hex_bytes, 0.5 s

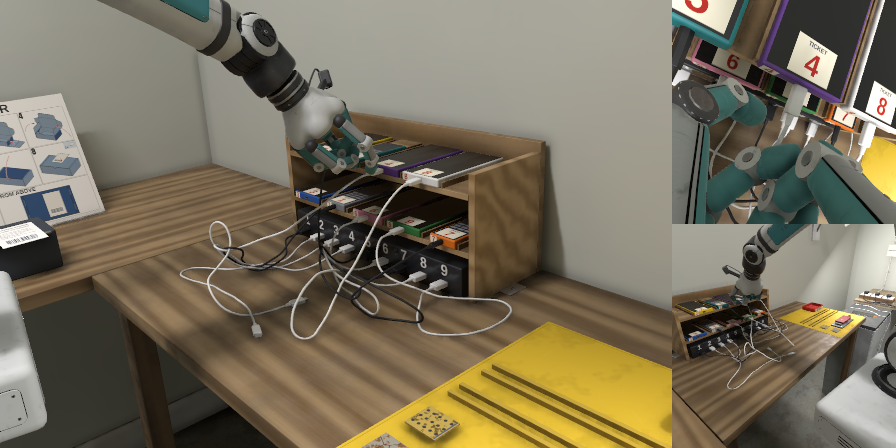R 12 274 995, 57 80 18, 23 5 -97, 34, tips 0 -33 142, -22 7 90, 16 22 146, 14 2 114, 9 -7 116. Base. Camera 459, -2 34 94, 100 7 0

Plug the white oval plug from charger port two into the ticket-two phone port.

7F88157A17F0796824CAF8008157E6800800800800800800800800800800800800800800800
